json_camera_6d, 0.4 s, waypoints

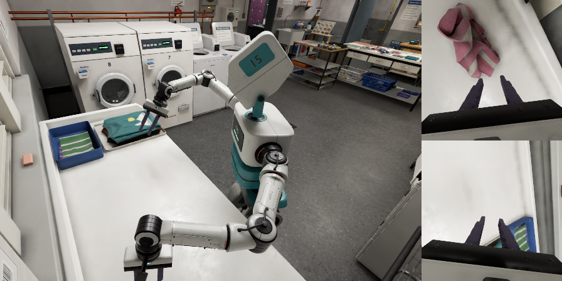R -362 -51 1213, -48 85 20, -82 -36 -45, 39. L -194 450 697, -14 85 51, -98 -3 -22, 50. Base. Camera 1731, 6 -82 -57
{"right": {"position": [-0.362, -0.051, 1.213], "rotation": [0.311, 0.377, -0.872, -0.819, -0.358, -0.447], "gripper": 0.039}, "left": {"position": [-0.194, 0.450, 0.697], "rotation": [0.169, 0.523, -0.836, -0.976, -0.031, -0.216], "gripper": 0.050}, "base": [0.000, 0.000, 0.000]}

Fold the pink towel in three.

{"right": {"position": [-0.362, -0.051, 1.213], "rotation": [0.311, 0.377, -0.872, -0.820, -0.358, -0.448], "gripper": 0.039}, "left": {"position": [-0.195, 0.468, 0.702], "rotation": [0.425, 0.510, -0.748, -0.898, 0.135, -0.418], "gripper": 0.047}, "base": [0.000, 0.000, 0.000]}
